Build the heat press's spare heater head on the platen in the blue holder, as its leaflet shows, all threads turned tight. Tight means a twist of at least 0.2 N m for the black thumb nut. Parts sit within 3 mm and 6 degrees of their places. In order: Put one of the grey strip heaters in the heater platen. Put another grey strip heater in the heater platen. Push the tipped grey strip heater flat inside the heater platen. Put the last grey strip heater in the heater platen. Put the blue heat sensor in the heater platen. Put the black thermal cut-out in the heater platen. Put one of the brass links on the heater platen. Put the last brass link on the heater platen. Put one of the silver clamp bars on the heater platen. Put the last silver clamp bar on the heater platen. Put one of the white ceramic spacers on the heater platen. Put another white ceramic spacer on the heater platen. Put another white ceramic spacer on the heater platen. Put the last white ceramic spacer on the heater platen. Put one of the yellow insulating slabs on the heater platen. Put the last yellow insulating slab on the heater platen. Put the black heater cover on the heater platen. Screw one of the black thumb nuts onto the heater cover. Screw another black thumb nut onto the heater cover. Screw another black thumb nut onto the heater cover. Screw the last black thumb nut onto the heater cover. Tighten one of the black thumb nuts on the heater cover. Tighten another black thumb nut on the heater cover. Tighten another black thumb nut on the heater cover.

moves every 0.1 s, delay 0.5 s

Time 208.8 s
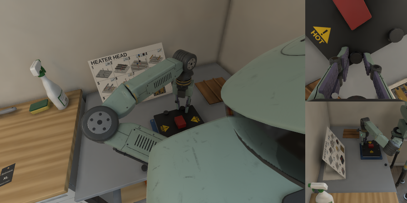C545 R522633372500600500400500510030e456582311

R500500500500438500500e501497499
R500500500500438500489e500500500
R500500500500439500500e503492497
R500501500499448500500
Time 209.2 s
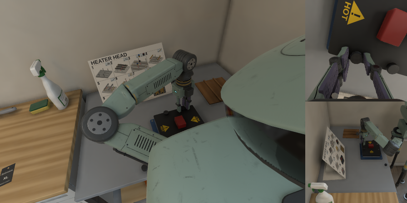C545 R522633372500600500430500428030e455582311

R500500501500488500500
R500500501500534500500e493520509
R500500501500557500500
R500500501500562500500
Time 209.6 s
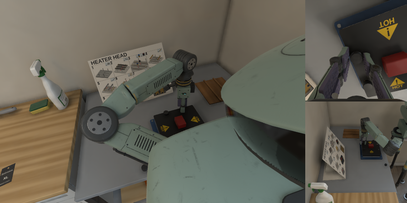C545 R521633372500600500513500401025e456581310

R500500501500562500500e494525513
R500500501500562499500e497516508
R500500501500562499500e499504501
R500500501500562500500e500498499
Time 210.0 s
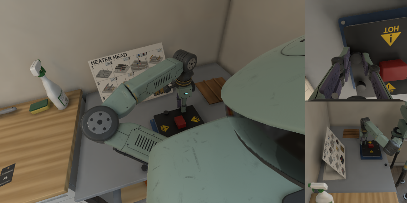C545 R521634372500600500489500401024e455585312

R500500500501562500500e500501500
R500500500501561500500e500501500
R500500500500561500500e500497498
R500500500500560500500e500499499
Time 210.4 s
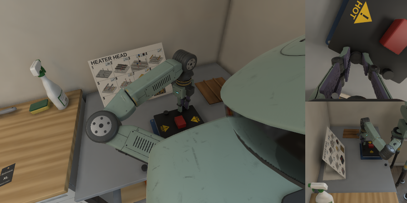C545 R521634372500600499422500438024e453591316

R500500500500562500500e500502501
R500500500500562500500e500502501
R500500500500562500500e500503502
R500500500500561500500e500500500
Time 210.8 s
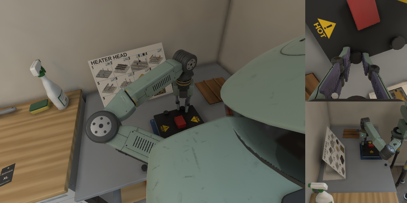C545 R521634372500600500403500523024e453591316

R500500500500561500500e501497499
R500500500500560500500e501498500
R500500500500560500500e500500500
R500500500500561500500e501498500
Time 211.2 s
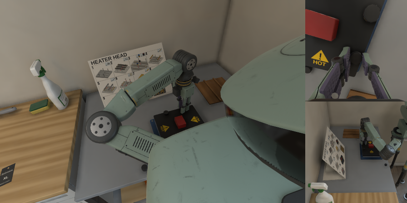C545 R521634372500600500457500590024e453592316

R500500500500562500500e501497499
R500500500500561500500e501501502
R500500500500562500500e500501501
R500500500500561500500e499507504
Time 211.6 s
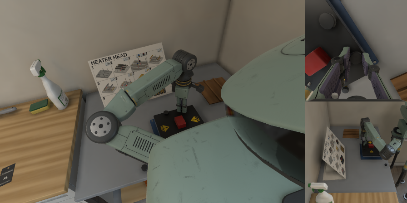C545 R521634372500600500553500585024e453592316

R500500500500560500500e499507504
R500500500500557500510e499507504
R500500500500537500500
hold
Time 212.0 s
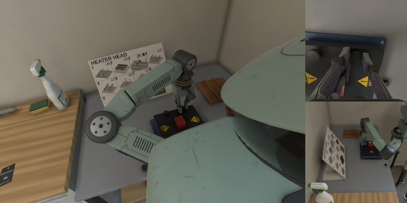C545 R522634372500600500600500510024e453592316

R500500500500502500500
R500500500
hold
hold
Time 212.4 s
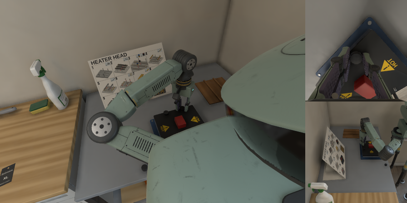C545 R521634372500600500580500440032e453595318

R500494500
R500488500
R500485500
R500487500
R500492500
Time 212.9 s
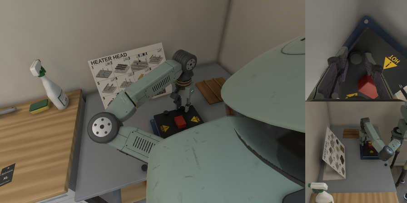C545 R521634372500600500579500438034e453595318

R500497500
hold
hold
B499499500
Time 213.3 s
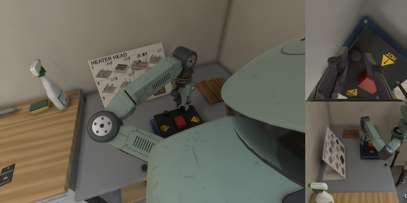C545 R521629372500600500579500438034e454593318

B492495500
B479489500
B466481500
B457476500
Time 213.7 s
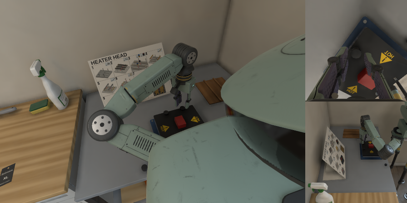C545 R522627372500600500579500438034e454592318

B455474500
B460477500
B469482500
B483491500
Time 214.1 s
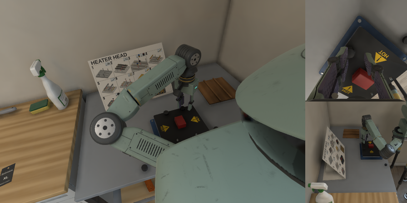C545 R528628366500600500579499438034e460592312

hold
hold
hold
hold
